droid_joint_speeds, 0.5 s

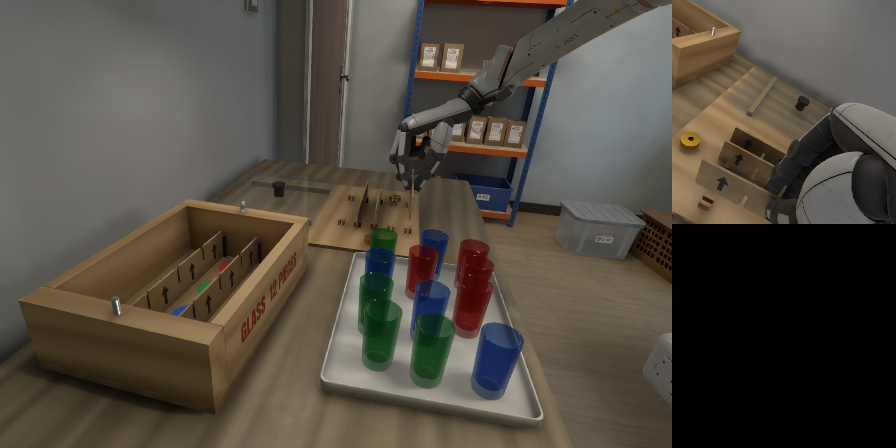R joints 72 35 85 33 65 -103, 415 -552 99, 12 14 -98, 97 -21 9, 0, tips 21 57 177, 33 76 178, 8 77 178, -14 57 87, -30 57 79. Torso joints 475. Base. Camera 626 284 376, -5 -91 -42, -100 3 6

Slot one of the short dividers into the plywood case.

[-0.25, -0.42, 0.23, -0.06, -0.37, 0.80, 1.00, 0.000, 0.000, 0.000, 0.000, 0.000, 0.000, 0.000, 0.000, 0.000, 0.000, 0.003, -0.009, -0.002, 0.003, -0.008, 0.000, 0.000, 0.000, 0.000]
